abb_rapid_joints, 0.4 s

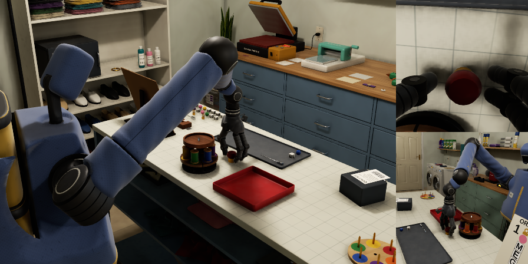R joints 126 -8 -127 84 -51 40 -101, 771 218 32, -1 -1 -100, 25 -97 0, 59, tips 0 -42 177, 15 40 178, -15 40 178. Torso joints 462. Camera -105 -1404 899, 38 84 -38, 91 -41 -2
MoveAbsJ [126.3,-8.1,-127.3,83.8,-50.9,40.1,-100.7], vmax, fine, tool0;
g_MoveTo 59.4;
Set_thumb [0.0,-41.7,176.6];
Set_index [15.2,40.2,178.0];
Set_middle [-15.2,40.2,177.9];
Set_torso [461.5];

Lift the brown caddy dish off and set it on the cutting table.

MoveAbsJ [131.8,-7.8,-125.8,82.1,-53.9,46.5,-102.0], vmax, fine, tool0;
g_MoveTo 66.9;
Set_thumb [0.0,-45.7,176.6];
Set_index [15.2,44.2,178.0];
Set_middle [-15.2,44.2,177.9];
